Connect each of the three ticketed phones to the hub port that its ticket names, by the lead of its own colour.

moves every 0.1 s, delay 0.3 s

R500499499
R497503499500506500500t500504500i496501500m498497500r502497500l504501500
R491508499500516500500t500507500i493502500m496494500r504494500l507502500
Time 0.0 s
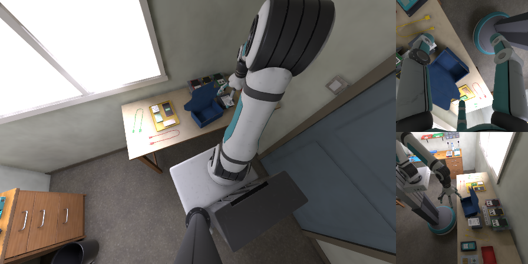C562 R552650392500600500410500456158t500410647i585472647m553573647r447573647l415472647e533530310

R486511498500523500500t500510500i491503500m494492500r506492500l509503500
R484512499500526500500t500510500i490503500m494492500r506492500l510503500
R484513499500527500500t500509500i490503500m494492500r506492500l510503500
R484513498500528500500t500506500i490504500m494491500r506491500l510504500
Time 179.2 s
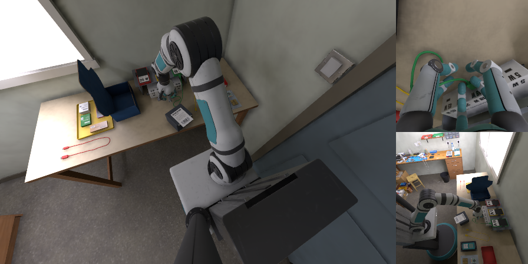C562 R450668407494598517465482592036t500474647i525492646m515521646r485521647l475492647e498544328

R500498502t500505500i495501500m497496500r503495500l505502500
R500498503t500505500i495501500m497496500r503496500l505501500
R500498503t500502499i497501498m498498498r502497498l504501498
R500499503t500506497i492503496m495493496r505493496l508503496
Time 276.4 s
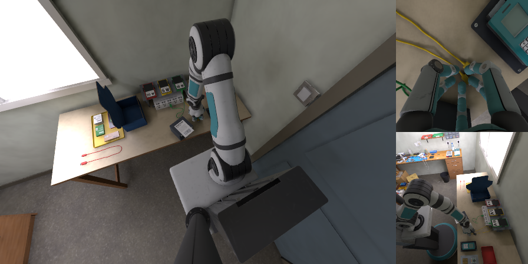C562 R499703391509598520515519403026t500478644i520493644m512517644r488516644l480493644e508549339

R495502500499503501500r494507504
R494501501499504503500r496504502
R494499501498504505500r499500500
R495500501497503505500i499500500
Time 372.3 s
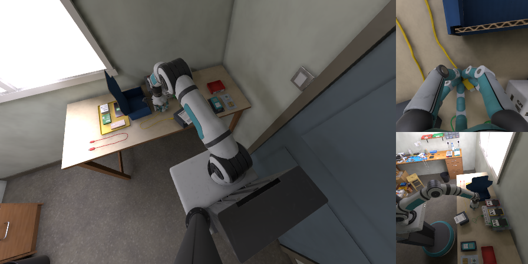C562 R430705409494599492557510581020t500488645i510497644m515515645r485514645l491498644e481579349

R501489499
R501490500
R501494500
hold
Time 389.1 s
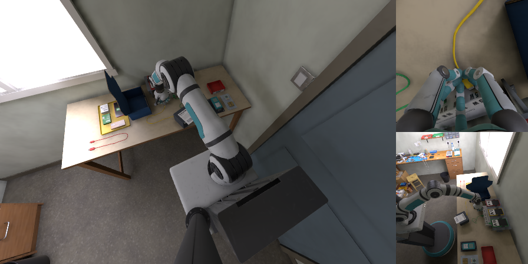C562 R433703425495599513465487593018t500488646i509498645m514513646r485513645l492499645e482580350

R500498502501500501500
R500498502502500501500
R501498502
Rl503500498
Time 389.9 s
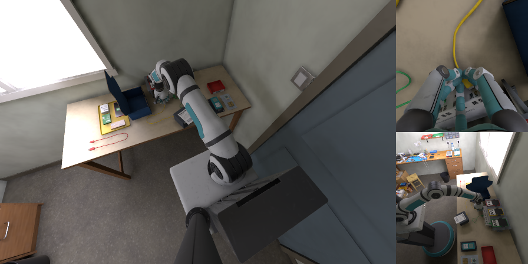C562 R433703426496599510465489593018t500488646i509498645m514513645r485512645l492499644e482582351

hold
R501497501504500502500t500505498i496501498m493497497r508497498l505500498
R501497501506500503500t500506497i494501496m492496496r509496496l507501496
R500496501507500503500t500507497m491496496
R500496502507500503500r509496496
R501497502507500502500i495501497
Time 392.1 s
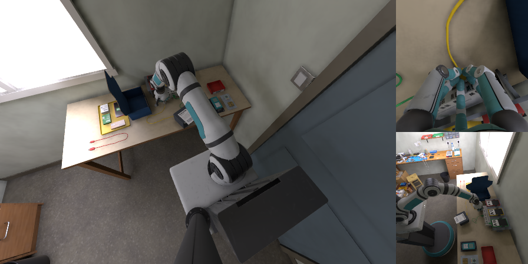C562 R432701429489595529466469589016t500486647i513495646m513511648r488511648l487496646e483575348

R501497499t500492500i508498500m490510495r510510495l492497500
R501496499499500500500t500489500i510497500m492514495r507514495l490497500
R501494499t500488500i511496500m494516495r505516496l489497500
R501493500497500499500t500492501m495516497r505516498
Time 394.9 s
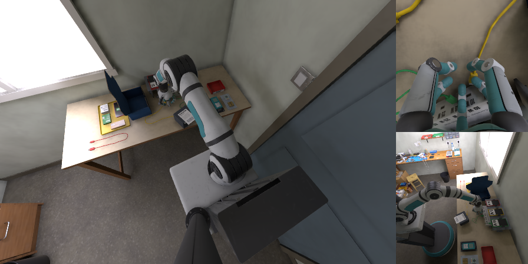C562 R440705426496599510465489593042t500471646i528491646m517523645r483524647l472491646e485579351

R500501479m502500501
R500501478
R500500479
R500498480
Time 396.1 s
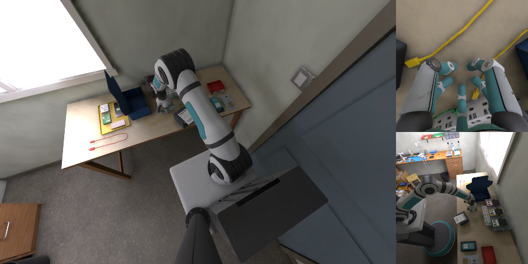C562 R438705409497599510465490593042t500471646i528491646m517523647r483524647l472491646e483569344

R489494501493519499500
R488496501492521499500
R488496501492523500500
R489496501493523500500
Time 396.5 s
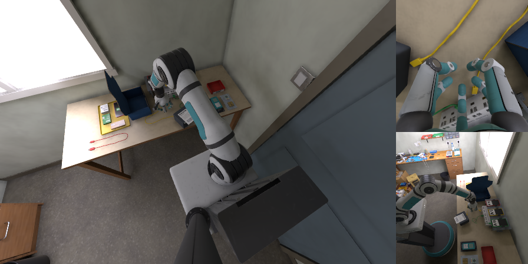C562 R436700409499600505480495598042t500471646i528491646m517523647r483524647l472491646e482571345

R491496501494520501500
R492497500494515501500
R496498499496509501500
hold
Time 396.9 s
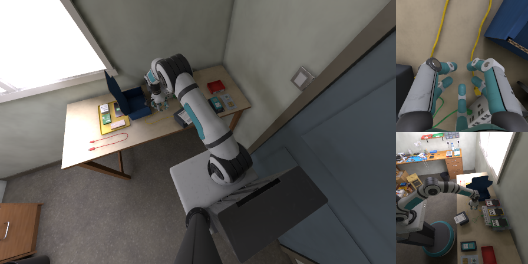C562 R430699410499600494514506599043t500471646i528491646m517523647r483524647l472491646e480577347

hold
R502499500
hold
hold
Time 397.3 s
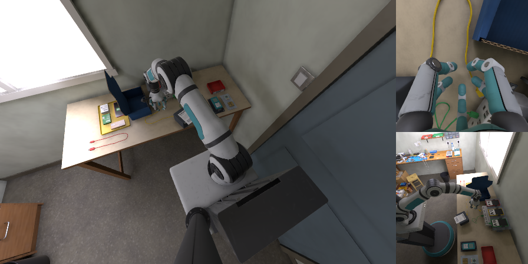C562 R428698409498599489525511596043t500471646i528491646m517523647r483524647l472491646e480578348

hold
R506500505502493500500
R510501512504485499500
R514501516506480499500
R516501518506478499500
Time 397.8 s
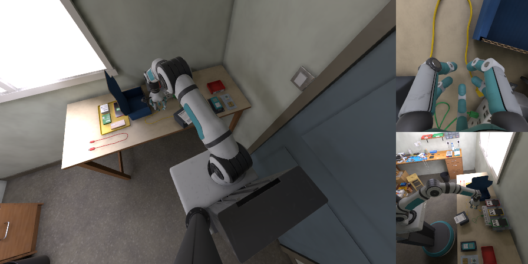C562 R429698410498599490523510597043t500471646i528491646m517523647r483524647l472491646e480578348

R517501519507477499500
R516502518507477500500
R514503516506480501500
R512504513504485501500
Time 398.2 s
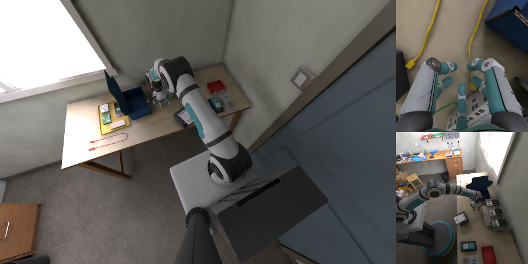C562 R434699417501600498494502600043t500471646i528491646m517523647r483524647l472491646e482579349

R507506508503490500500
R503508504502495500500
R501509502
R501508501
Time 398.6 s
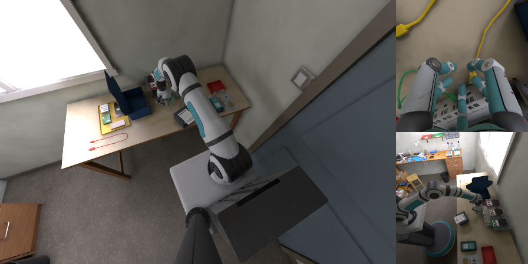C562 R439701424500600505467495594043t500471646i528491646m517523647r483524647l472491646e484578351

R502505500
Rm500502501
hold
Rm500503502
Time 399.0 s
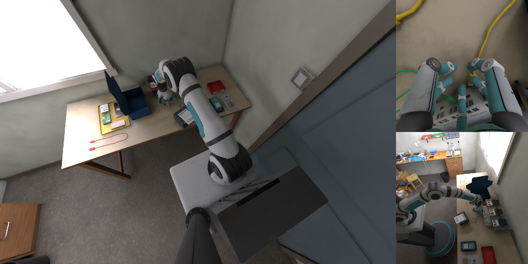C562 R439704426499600507465493593041t500471646i528491646m517522645r483524647l472491646e484581352

Rm500504502
R503503498499500499500
Rm500505503
Rm500505503
R502502498
R503495496m500506503
R503488493500501499500
R498485485502505499500m500503501
R493487476504509498500m500498499
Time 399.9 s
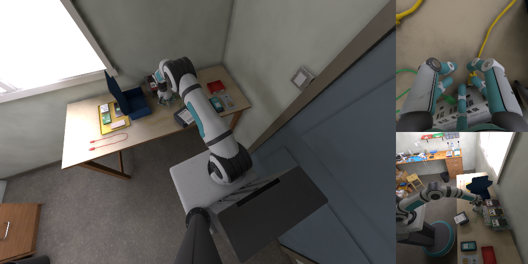C562 R439704425499600507464493593042t500471646i528491646m517522646r483524647l472491646e484580352

R488493467505512497500
R485497464506514496500m500497498
R485499463506515496500m500498499
R486501466506514496500
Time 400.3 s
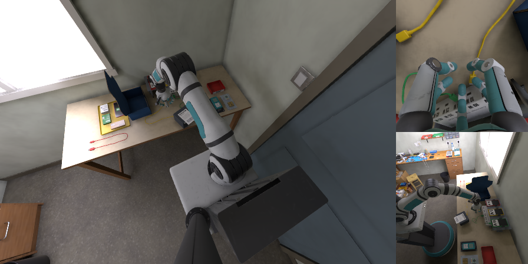C562 R438700419501600510471491595044t500471646i528491646m517526648r483524647l472491646e483574347

R491505475504511497500
R495510485502507498500
R499513494
R500513497
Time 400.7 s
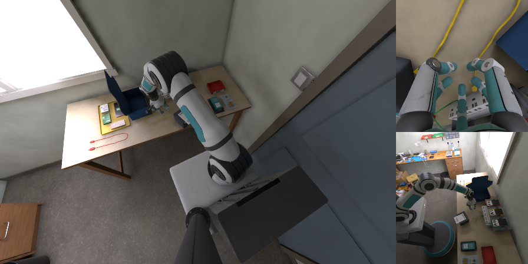C562 R431700403511598518492482598042t500471646i528491646m517524646r483524647l472491646e475569337

R497507492
R493502483
R491501479t500498501i500500501
R491501478
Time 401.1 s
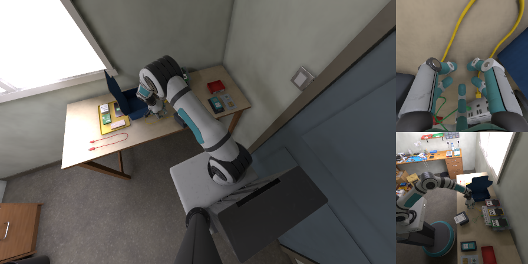C562 R430705400513597519496482598041t500472646i528491646m517524646r483524647l472491646e473571337

R492501478t500497502
R491500478t500496502i502498501
R490500479t500495503i503498502
R489501479t500494503
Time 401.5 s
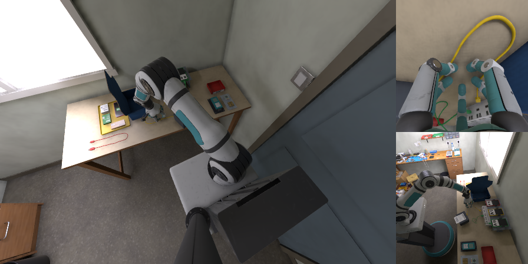C562 R426705394513597519496482598040t500474645i526492646m517524646r483524647l472491646e471570334

R488501480
R486501480t500494502i503498501
R485502482t500493502
R485502482i504498501
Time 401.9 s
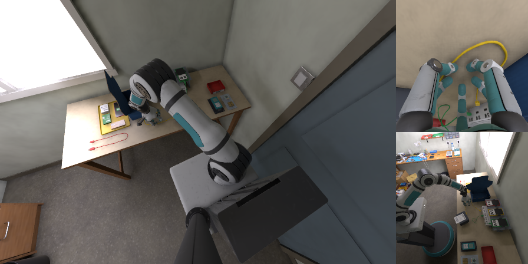C562 R421705384513597519496482598041t500474646i526492646m517523646r483524647l472491646e467569329

R485502482t500493502
R485502482i504498501
R485502483t500493502
R484502483
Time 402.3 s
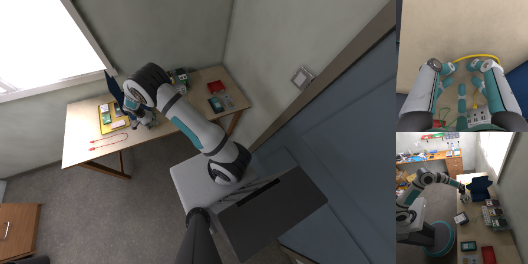C562 R414705377513597519496482598041t500472646i527491646m517523646r483524647l472491646e464570325

R484502482t500493503
R486502483t500493503i503498502
R492502489
hold
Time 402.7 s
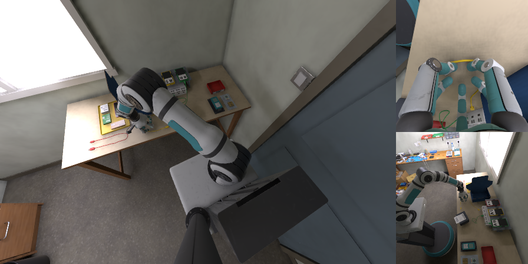C562 R407705370513597519496482598042t500472646i528491646m517523646r483524647l472491646e460571322

hold
hold
Rt500493502
hold
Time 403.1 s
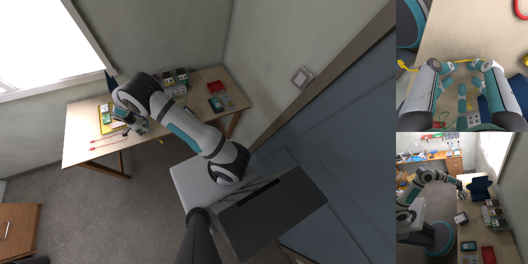C562 R403705367513597519496482598042t500471647i528491647m517523646r483524647l472491646e459572320

hold
Ri503497501
hold
hold
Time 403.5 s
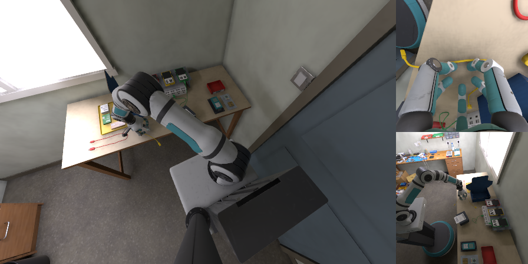C562 R403705367513597519496482598042t500471647i528491647m517523646r483524647l472491646e459572320

R504492500
R508482502500501500500t500497501i501499500r500499500l501500500
R514476510498502502500t500503499i499501499
R519476519495505503500t500505498i498502499
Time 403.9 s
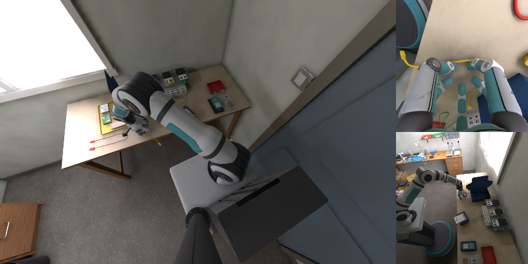C562 R403705367513597519496482598042t500471646i528491647m517523646r483524647l472491646e460572320

R525478528492508505500t500504499
R529480534491510506500
R530483538491511507500i499501500
R528487539491511507500
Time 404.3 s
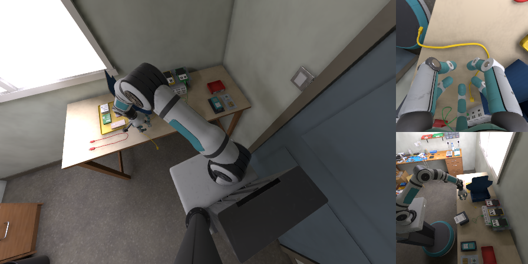C562 R410695372511599513502487599043t500470647i528490647m517523646r483523647l473491646e468564324

R522495540491511505500
R515503540493510504500
R508510539494509503500
R505514537495509502500
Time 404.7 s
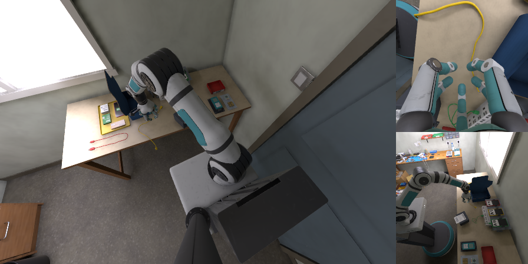C562 R421689388501600499518501598042t500471647i527491647m517523646r483523647l473491646e477563335

R503515534496508502500
R502513529497507502500
R501508517
R502503505500501500500
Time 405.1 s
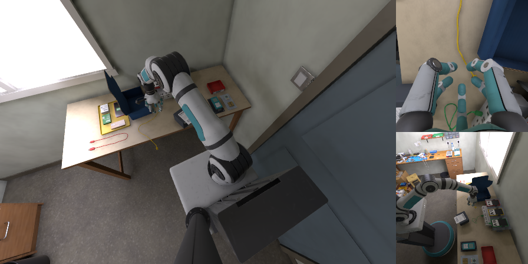C562 R424694404497599489531511594042t500471647i527491647m517523646r483523647l473491646e479576346

hold
R501498499
hold
hold
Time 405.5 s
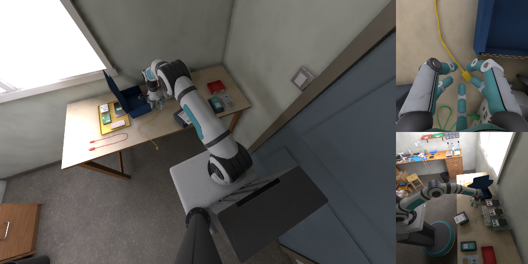C562 R424697411495599487536514592042t500471647i527492647m517523646r483523647l473491646e479581348

hold
hold
R502505497498499501500
R502512495497498501500
R502513497498498501500
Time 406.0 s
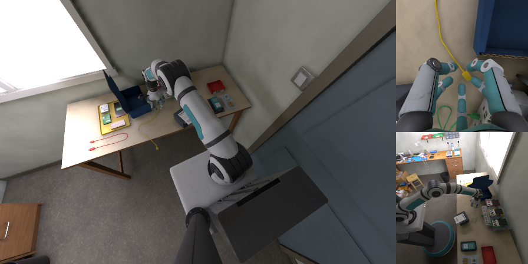C562 R424697411495599487536514592042t500471647i527492647m517523646r483523647l473491646e479581349

R501509499499498501500
R502508499
R502508499
R501505499
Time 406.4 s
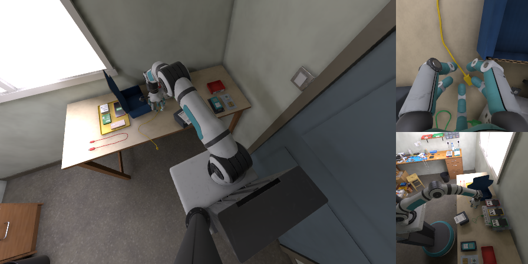C562 R424702409494599484533517593042t500471647i527492647m517523646r483523647l473491646e479585350

hold
hold
hold
hold
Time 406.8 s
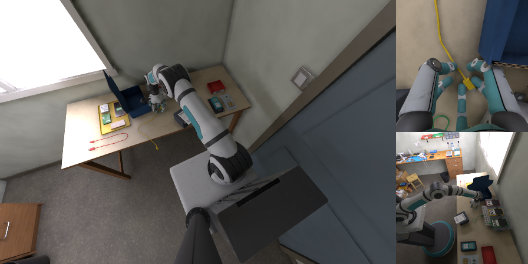C562 R424705409494599484532517593042t500471647i527492647m517523646r483523647l473491646e478587350

hold
R502500500t500502500i498500500m499499500r501499500
R502501500t500505500i495501500m497496500r503496500l504501500
Rt500505500
R501501499t500505500i495502500m497496500r503496500
R501501499t500504500m500501500r500501500l504501500
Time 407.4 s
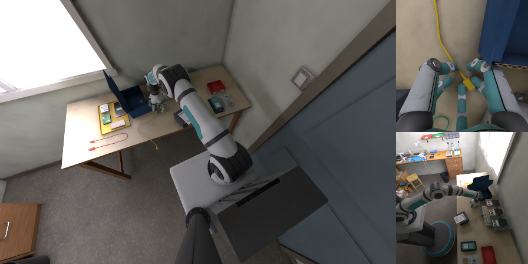C562 R424705409494599484532517593038t500473647i525492647m516522646r484522646l474491646e478587351

R501501500t500501500i499500500m499500500r501500500l502501500
Rt500502499i496501498m497496498r504497498l503501499
R502501500t500505497i492503495m494493496r507493496l507502496
Rt500507496i489504494m492491495r509491495l509503495
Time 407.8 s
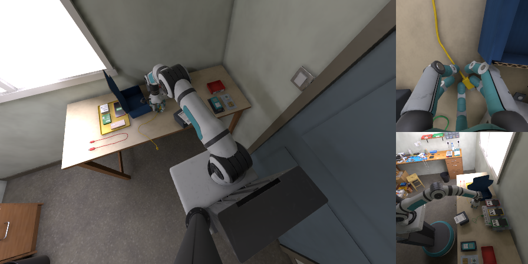C562 R424705410494599484532517593031t500478647i521493647m515520646r484519646l478493646e478587351

Ri492503496
Ri496501498
hold
Rt500501500i499500500m492497497r508497497l502501500
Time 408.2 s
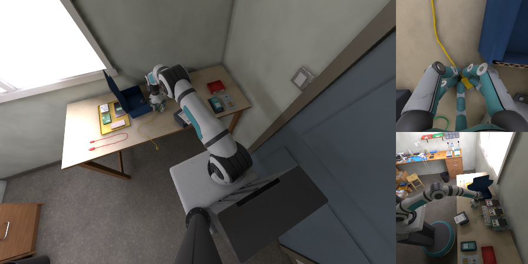C562 R425706410495599484532517593021t500484643i513496642m514514644r486513644l485495642e478588351

Rm492497497
R501498500t500501500i499500500m492497497
R501497500t500502500i498501500m492497497r508497497
R501496499t500494504i510497505m499505503r500505503l492497505
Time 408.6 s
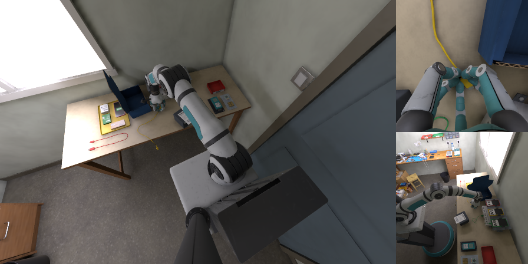C562 R425706410494599484532517593018t500485643i510497641m514512644r486511644l488496642e478588351

R501495499m499506503r500506503
R501494499t500494503i509497505m499506503r501507503l493498504
R502494499m497505502r503505502
R502493499i501499501m496503501r504504501
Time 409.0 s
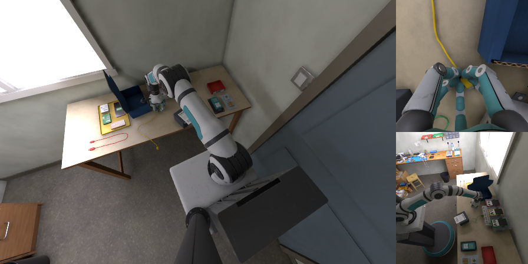C562 R424705410494599484532517593024t500482646i516495645m515515646r485514646l483494645e478587351

R501492500m495502500r505503500
R501494500m495500499r505501499
Rm495498498r505500498
Rr506499498
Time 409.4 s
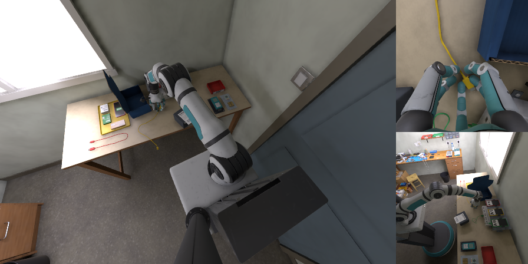C562 R425702410494599484532517593031t500479647i520493647m515520649r485520649l481494646e479585350

Rm494497497r506498497
Rm494497497r507498497
Rm493497497r507497497
Rm493497497
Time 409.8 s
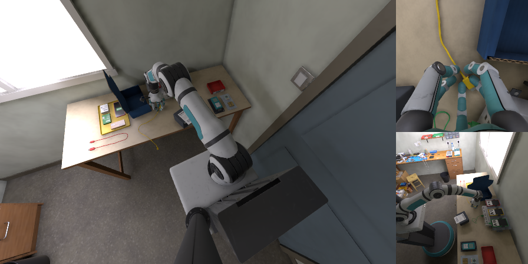C562 R425702410494599484532517593031t500479647i520493647m515520649r485520648l481494646e479585350

Rm492497497r507497498
Rr508497497
R502503499502498500500m492497496
R502506499503497499500r509497497
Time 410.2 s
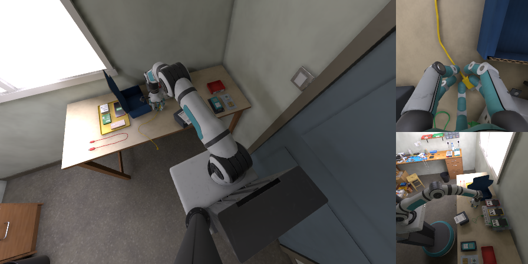C562 R425702410494599484532517593029t500479647i520493647m514518647r486519647l481494646e479585350

R502507499503497499500m491497497
R502506500503499499500m491498497
R502504499r509498497
R501502499m490498497r510498497
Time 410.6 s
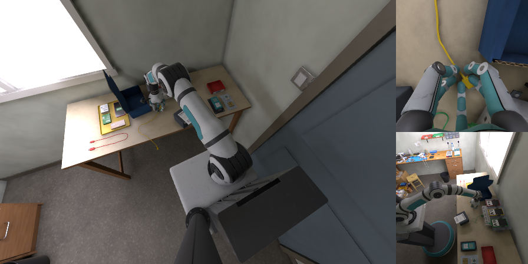C562 R425704410496599487530514595027t500479647i520493647m514517646r486517647l481494646e478585350

R501502499
R501503499m489499497r510498497
hold
Rr511499497
